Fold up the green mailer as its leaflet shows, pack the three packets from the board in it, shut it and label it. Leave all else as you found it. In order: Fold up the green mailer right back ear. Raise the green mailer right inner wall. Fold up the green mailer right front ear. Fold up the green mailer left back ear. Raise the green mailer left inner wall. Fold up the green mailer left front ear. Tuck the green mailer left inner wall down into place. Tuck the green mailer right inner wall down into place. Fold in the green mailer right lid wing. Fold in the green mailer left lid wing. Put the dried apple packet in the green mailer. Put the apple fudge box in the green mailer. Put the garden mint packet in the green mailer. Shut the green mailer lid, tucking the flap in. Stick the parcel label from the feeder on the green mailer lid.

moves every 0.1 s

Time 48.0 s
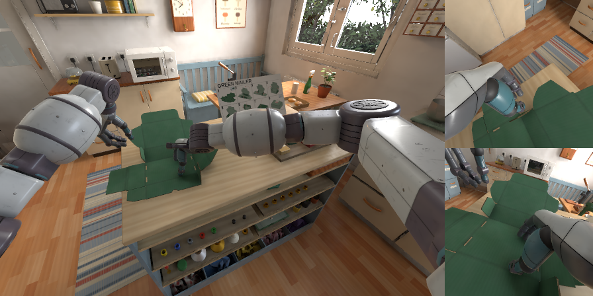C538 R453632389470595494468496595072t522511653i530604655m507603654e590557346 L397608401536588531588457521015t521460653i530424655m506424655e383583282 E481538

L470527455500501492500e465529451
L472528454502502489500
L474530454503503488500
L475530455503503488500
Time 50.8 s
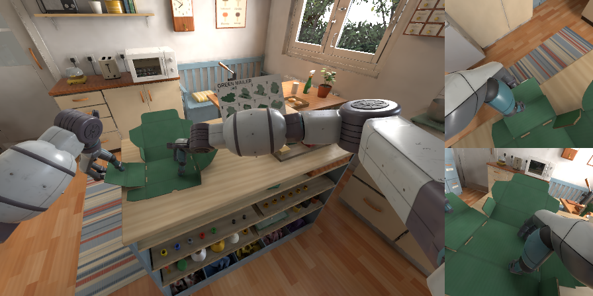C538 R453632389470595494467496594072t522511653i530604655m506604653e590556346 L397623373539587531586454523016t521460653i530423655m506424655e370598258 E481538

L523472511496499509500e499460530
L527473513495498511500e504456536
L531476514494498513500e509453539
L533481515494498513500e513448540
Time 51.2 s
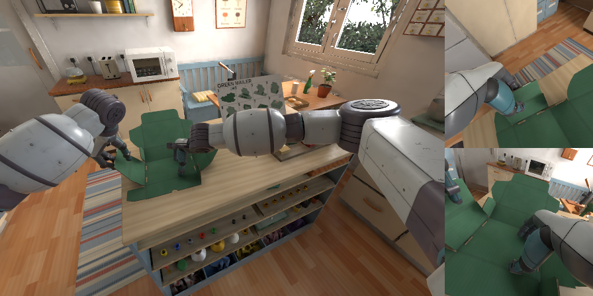C538 R453632389470595494467496594072t522511653i530604655m506604653e590556346 L405613376526592528590466527015t521460653i530424655m506424655e371580271 E481538

L535485516495498512500e516443539
L532490515496498510500e518448534
L530495513496499507500e521459530
L520499510497499504500e516476520
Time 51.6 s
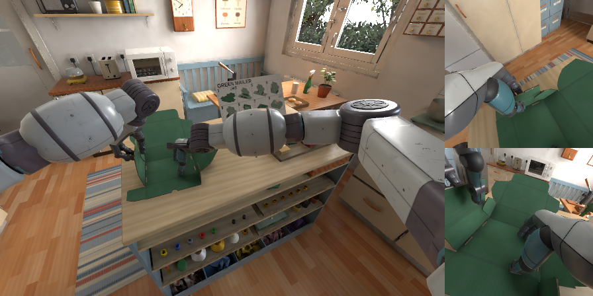C538 R453632389470595494467496594072t522511653i530604655m506604653e590556346 L419607381509597522594484531015t521460653i530425654m506424655e378560285 E481538

Le507489508
L487500498501501497500e487487491
L468495491503502492500e466473472
L455492485504502489500i501500500e455467460
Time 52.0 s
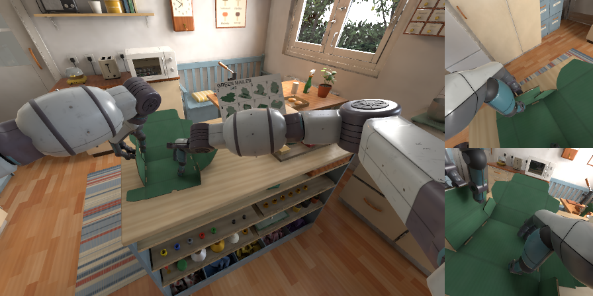C538 R453632388469595493467496594072t523511653i530604655m507603653e590556346 L417605380511597523593482531015t521460653i530425654m506424655e374553283 E481538

L453491483504502487500e457479456
R499512500 L468497475503502489500e463495456
R499504501 L489504464502502492500i500499500e469505459
R498501505 L505509455501502494500i499499500e474509462
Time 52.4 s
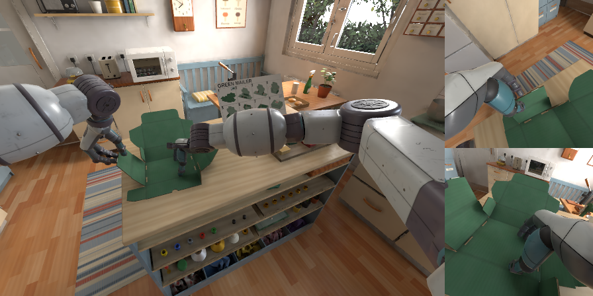C538 R453631388470595494467496594072t522511653i530604655m506603654e591556346 L406603370525593528591467527015t521460653i531425654m506424655e359548265 E481538

R496500511 L509509451501501494500e476509462
R494500515 L507516457501501495500e481510466
R493500515t499500500i500501500m500501500 L505531466501501496500e486515472
R495503512 L503542482500500497500e494519484
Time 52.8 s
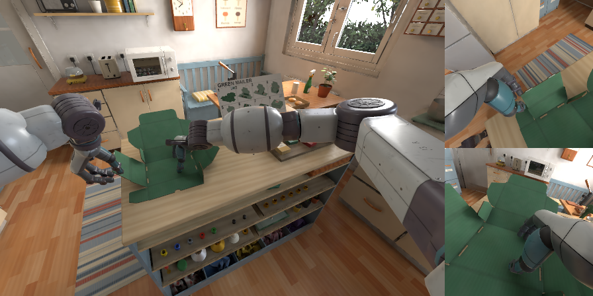C538 R451631393469595494467495594072t522512654i530604655m506605654e588556346 L409610352531590530589461525016t521460653i530424654m506424655e351552251 E481538

R498509506 L501549496e500521495
R500513502 L501546504e504524501
R501517500 L503539504e505524502
R501518500 L503527503
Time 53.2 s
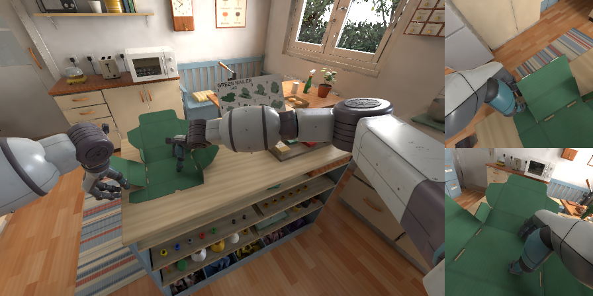C538 R450631395469595494467495594074t522510653i530605655m507604654e586556347 L410627351533590529588460525016t521460653i530424654m506424655e351562250 E481538

R500518500 L502519503
R500518500t498501500m499501501 L500512503
hold
Rm498501502
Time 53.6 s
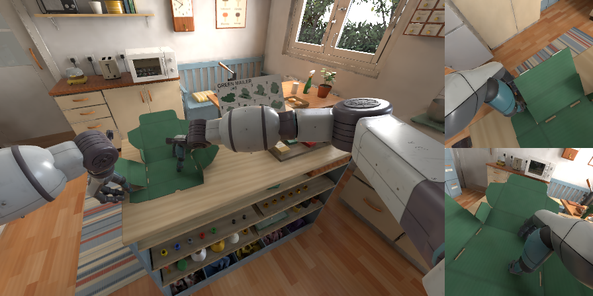C538 R450632396469595494467496594074t523510653i530605655m507605654e586556347 L410631352532590529588460525014t521460653i530424654m506427653e352564251 E481538

Rt498502500 Lm500496502
Lm500495502
R501518500500499500500t497502500 L507505501500498499500m499495503
R503518499500496500500 L517505498500496499500m499494503
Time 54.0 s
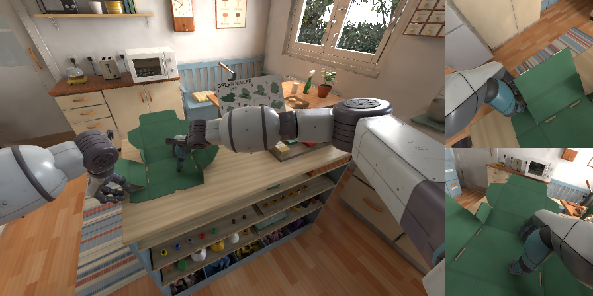C538 R450632395469595494466495594074t523510653i530605655m506605654e586556347 L411631352532590530588460526014t521460653i530424654m506427653e352564251 E481538

R503518499500496500500 L520505499500496500500m499494503
L516505502m499493503
R502518500t494501499 L509506504
Rt493500499 Lm500496503
